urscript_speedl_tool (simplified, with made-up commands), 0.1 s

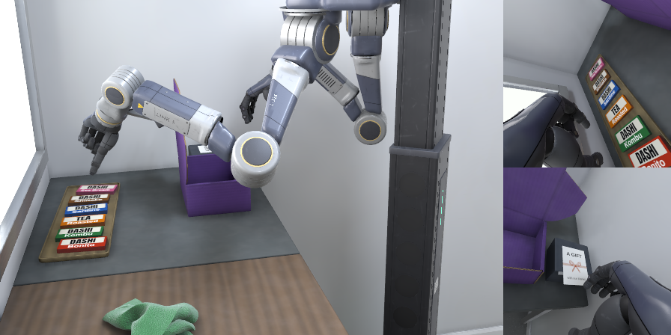R 11 444 1788, 0 100 1, -94 0 35, 60, tips 15 9 125, 21 84 126, 4 85 125, -12 85 122, -27 87 109. L -362 423 1329, -45 89 -9, 19 0 -98, 24, tips 15 -20 125, 15 -74 126, 6 -43 74, -10 -40 65, -22 -40 59. Base. Camera 610, -1 31 95, 100 3 0

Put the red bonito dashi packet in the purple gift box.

right: speedl(in_tool([0.000, 0.000, 0.000, 0.00, 0.00, 0.00]), a=5)
right: rq_move(94)
right: set_thumb([0.000, 0.000, 0.000])
right: set_index([0.000, 0.000, 0.000])
right: set_middle([0.000, 0.000, 0.000])
right: set_ring([0.000, 0.000, 0.000])
right: set_little([0.000, 0.000, 0.000])
left: speedl(in_tool([0.012, 0.025, 0.087, 0.00, 0.00, 0.00]), a=5)
left: rq_move(155)
left: set_thumb([0.000, 0.089, -0.001])
left: set_index([0.000, -0.081, 0.000])
left: set_middle([0.000, 0.000, 0.000])
left: set_ring([0.000, 0.000, 0.000])
left: set_little([0.000, 0.000, 0.000])
set_base([0.000, 0.000, 0.00])
